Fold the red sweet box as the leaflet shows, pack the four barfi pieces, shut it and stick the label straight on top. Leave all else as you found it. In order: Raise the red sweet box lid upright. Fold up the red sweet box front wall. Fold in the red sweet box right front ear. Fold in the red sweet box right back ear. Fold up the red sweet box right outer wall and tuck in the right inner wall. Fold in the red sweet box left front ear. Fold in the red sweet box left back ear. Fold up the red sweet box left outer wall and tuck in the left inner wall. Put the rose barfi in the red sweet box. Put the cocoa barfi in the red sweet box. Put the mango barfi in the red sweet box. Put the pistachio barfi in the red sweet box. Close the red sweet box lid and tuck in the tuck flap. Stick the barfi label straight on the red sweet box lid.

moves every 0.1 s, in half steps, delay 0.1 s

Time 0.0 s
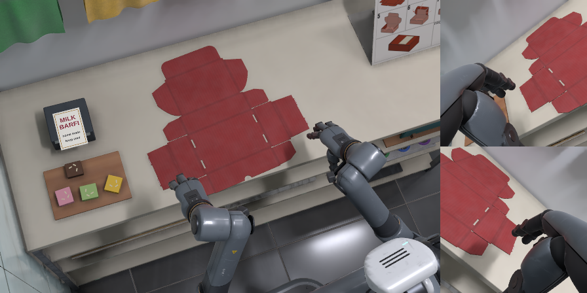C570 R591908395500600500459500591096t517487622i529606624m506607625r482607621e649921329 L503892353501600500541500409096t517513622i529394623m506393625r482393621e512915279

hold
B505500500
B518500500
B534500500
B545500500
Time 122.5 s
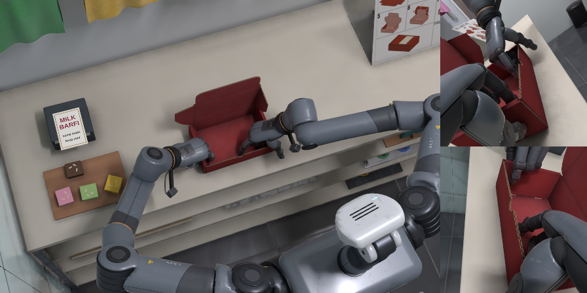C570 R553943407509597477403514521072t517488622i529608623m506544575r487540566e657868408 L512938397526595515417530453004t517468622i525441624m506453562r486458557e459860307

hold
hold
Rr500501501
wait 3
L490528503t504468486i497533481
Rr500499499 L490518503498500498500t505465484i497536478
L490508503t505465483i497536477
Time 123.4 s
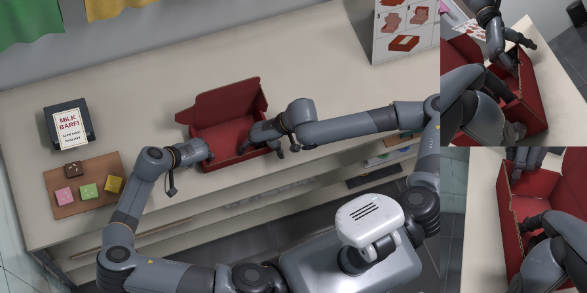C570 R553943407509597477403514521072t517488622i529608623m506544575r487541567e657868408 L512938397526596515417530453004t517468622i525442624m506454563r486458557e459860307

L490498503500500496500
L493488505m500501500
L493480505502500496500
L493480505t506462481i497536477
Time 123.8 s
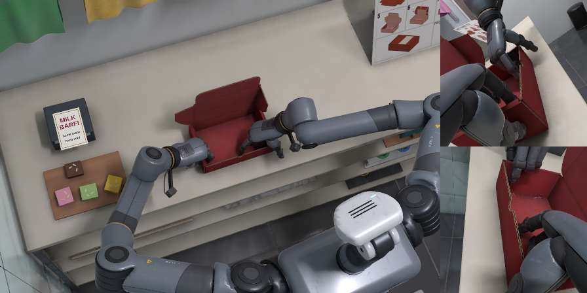C570 R553943407509597476403514520071t517488622i529607623m506544575r487540566e658868408 L512938397527595514417531453001t516468622i524445624m506454564r486458557e459860306

hold
Li497533478
hold
hold
hold
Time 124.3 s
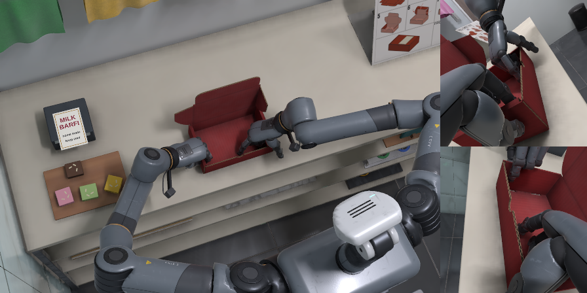C570 R552943407509597476403514520071t517488622i529606623m506544575r487540566e658868408 L511937397528595515418532453000t515466622i524447623m506455564r486458557e459860305

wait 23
L497490506
L497496506500502500500t506468485i498530481
L497502506498502502500t505472488i498527484
L497508506498500502500t505474489i498524486
L499514506t504476490i498523487
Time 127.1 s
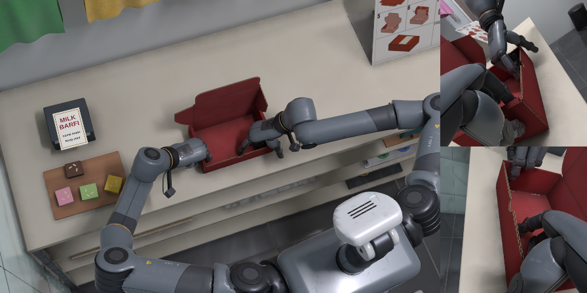C570 R552943407509597476403514520071t517488622i529607623m506544575r487540566e657868408 L511937397528595515418531453000t515466622i524447624m506455563r486458557e459860306

L499520506t504477491i498522488
L499524506498502502500t504478492i498521489
L499530506t503479492
L499536506496500500500t503480493i498520490
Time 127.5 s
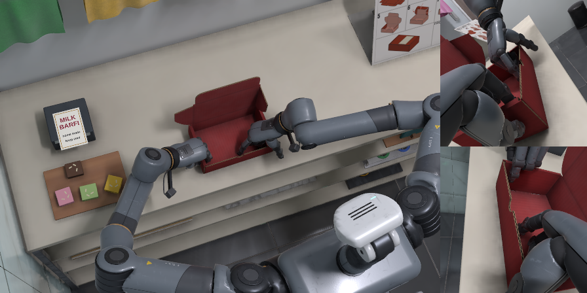C570 R552943407509597477403514520071t517488622i529607623m506544575r487540566e657868408 L511938397526595515417530453000t516466622i524447624m506455563r486458557e459860307

R516546496 L499540506496500500500
hold
L499540506
Rr500500501 Li498519490
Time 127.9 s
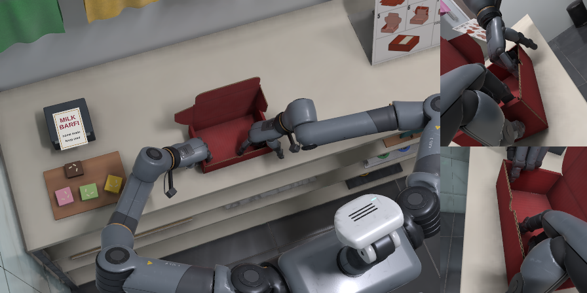C570 R553943407509597477403514521072t517488622i529608622m506544575r487540566e657868408 L511938397526595515417530453000t516466622i524447624m506454563r486458557e459860307

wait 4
R512546499 L499540506
hold
L499536506t502487496i499513494
L499526506t501497499i500503499m500500501
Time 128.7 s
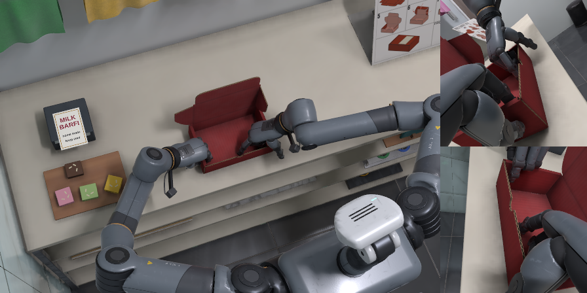C570 R553943407509597477403514521072t517488622i529608622m506544575r487540567e657868408 L511938397525596515417530453000t516466622i524447624m506454563r486458557e459860307

L499514506t500501500i500499500
L499504506t500501500i500499500
L499498508t500502500i500499500
R514546496 L499498506t500502500i500498500
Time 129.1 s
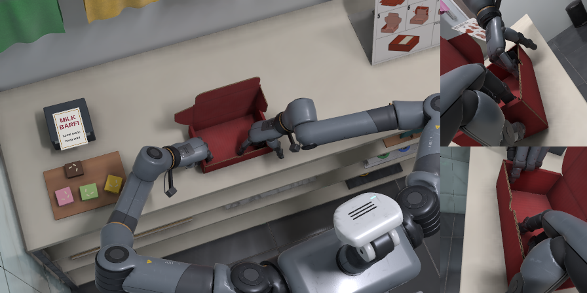C570 R553943407509597477403514520072t517488622i529608623m506544575r487540567e658868408 L511938397525596514417529453001t516468622i524445624m506454564r486458557e459859307

Rr500500499 Lt500506500i501490500m500501502r500501502
Lt501513501i502484501m500502506r500501505
Lt501519501i502480501m500502507r500502506
Lt501514501i502484501m500501507r500501506
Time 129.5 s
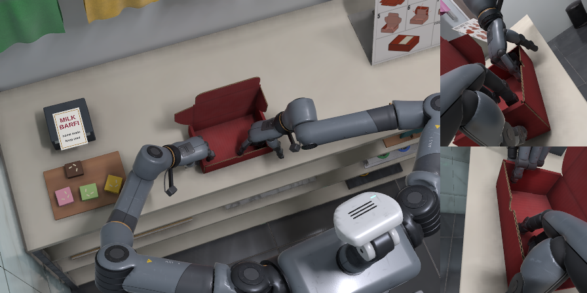C570 R553943407509597476403514520072t517488622i529608623m506544575r487540567e658868408 L511937397526596514417529453012t516475623i525436624m506455566r487458559e459859307

L495500505t500506500m500500505r500501505
L492482503t500501500
L492462503m500500502r500500502
L492448503
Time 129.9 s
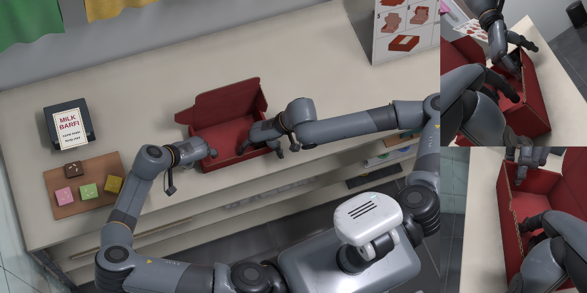C570 R552943407509597476403514520072t517488622i529607623m506544575r487540566e658868408 L511935397526596514417529453032t517487623i526421625m506456574r487460566e459858306

R516546496 L495448505
L495472507
L497494506
hold
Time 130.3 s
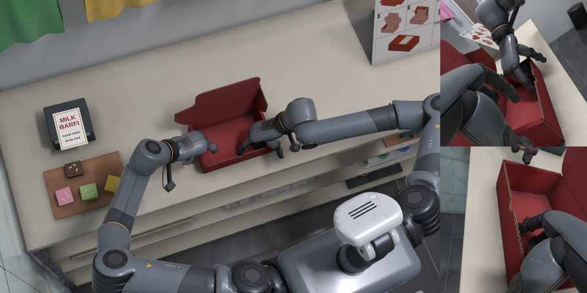C570 R552943407509597476403514520072t517488622i529607623m506544575r487540566e658868408 L510925397525596514417529453032t517488623i527420625m506457575r487460566e459852304

hold
hold
L503498506500486498500t500504500i500496500
L507492507502470498500t500509500i501490500
L507488507502464498500t500514500i501485500
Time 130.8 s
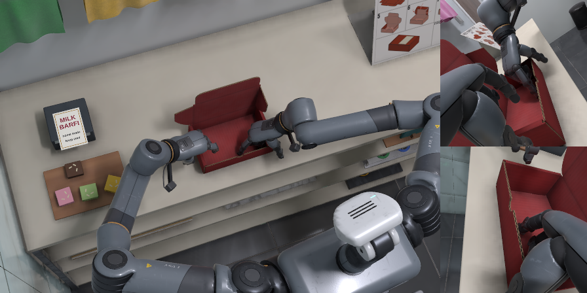C570 R552943407509597476403514520072t517488622i529607623m506544575r487540566e658868408 L511924397525596515419529450033t517488623i527420625m506457575r487460566e459852303

L505490505502466496500t500517500i501483500
L503490506504466496500t500517498i501484498
L503490506504466496500
L500490504502466496500
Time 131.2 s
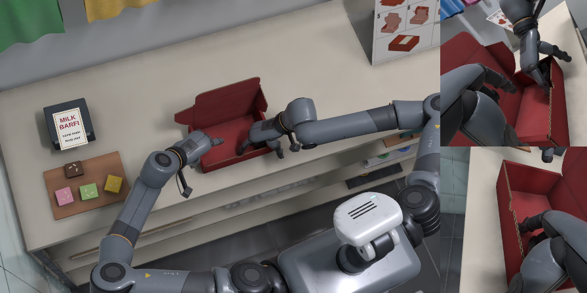C570 R552943407509597476403514520072t517488622i529607623m506544575r487540566e658868408 L513921397522595523436532431063t516507623i529399625m506457575r487460566e458849295

L499490506502466498500
L496496515504466498500
L494502521506464497500
L491504523504464500500
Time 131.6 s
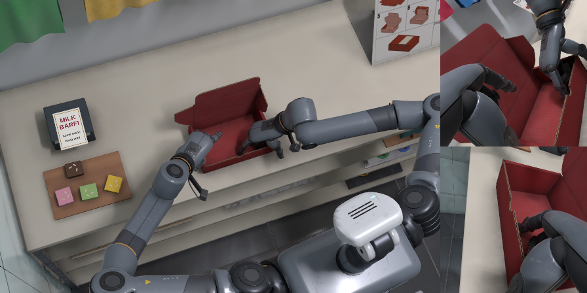C570 R552943407509597476403514520072t517488622i529607623m506544575r487540566e658868408 L513918398517594530456535417068t516512622i529398625m506457575r487460566e459848291

L489504523504464500500
L489504523504464500500
L488504522504464500500
L488502522506464499500
